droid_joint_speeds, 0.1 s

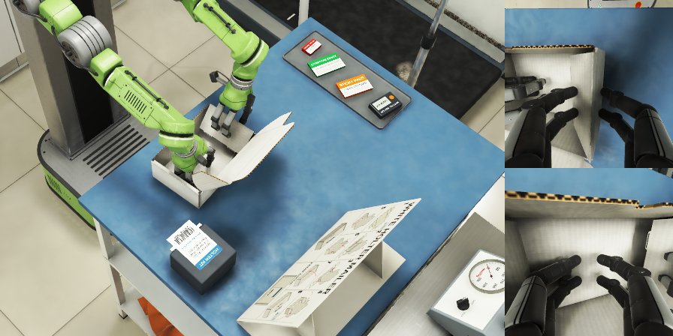R joints -1 10 51 21 49 -101 -66, 561 -109 22, -3 30 -95, -11 95 30, 22, tips 19 -18 146, 18 20 146, -18 20 146, -18 -20 146. L joints -13 8 35 56 53 -114 -33, 544 26 55, 3 -28 -96, -9 96 -28, 32, tips 19 24 146, 18 -24 145, -18 -24 145, -18 23 145. Torso joints 807. Base. Camera 1257 -806 1581, -32 43 -84, 73 68 7

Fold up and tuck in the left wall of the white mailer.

[0.00, 0.00, 0.00, 0.00, 0.00, 0.00, 0.00, 0.70, 0.000, 0.000, 0.000, 0.000, 0.000, 0.000, 0.000, 0.000, 0.000, 0.000, -0.011, 0.000, -0.26, 0.22, -0.13, -0.23, -0.51, -0.05, 0.23, 0.82, 0.001, -0.016, -0.002, 0.000, 0.013, -0.003, 0.000, 0.011, -0.007, 0.000, 0.000, 0.000, 0.000, 0.000, 0.000, 0.00]
